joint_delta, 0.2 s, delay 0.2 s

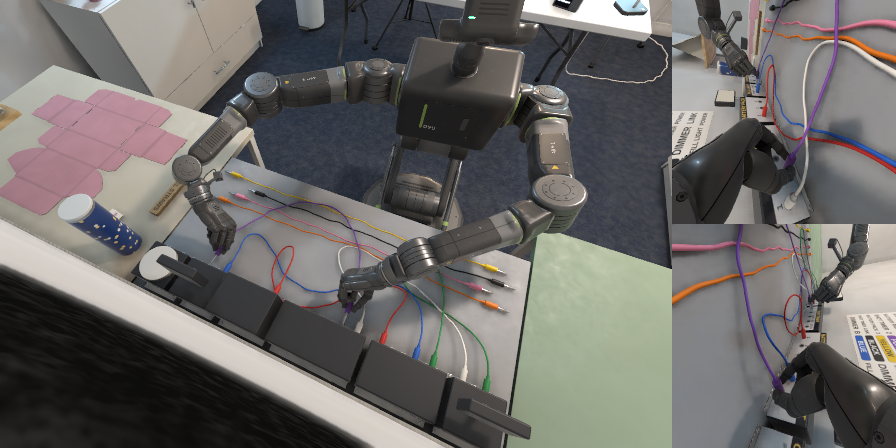R joints 107 66 -100 53 146 -62 -129, 643 -511 38, 65 -4 -76, 7 100 0, 2, tips 16 34 124, 16 59 126, 7 44 65, -10 43 57, -22 42 52. L joints 109 5 -103 63 103 -29 -56, 686 -125 38, 62 -8 -78, 13 99 0, 3, tips 16 -34 124, 16 -58 125, 7 -45 65, -10 -43 58, -21 -42 52. Torso joints 135. Base. Camera 870 -75 789, -46 -18 -87, -31 95 -3

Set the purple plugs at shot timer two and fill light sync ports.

R464471560451473477500498t501507498i501492498m500501500r500499499l500500500 L483484522453522482451497t500494498i501506498m500500500r500500499l500500499 T501 B500500500
